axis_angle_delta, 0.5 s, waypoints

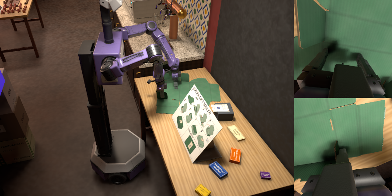R 407 -34 49, 15 -2 -99, -14 -99 0, 0. L 538 166 17, 14 -2 -99, -14 -99 0, 94. Base. Camera 301 -1591 1279, -1 78 -62, 100 -1 -3

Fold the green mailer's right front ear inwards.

right position: -1.0 7.1 -1.4; rotation: 0.14 0.99 -0.01 5.5
left position: 0.0 0.0 -1.2; rotation: 0.44 0.86 -0.25 0.1; gripper: 9.4
base: 0.0 0.0 0.0
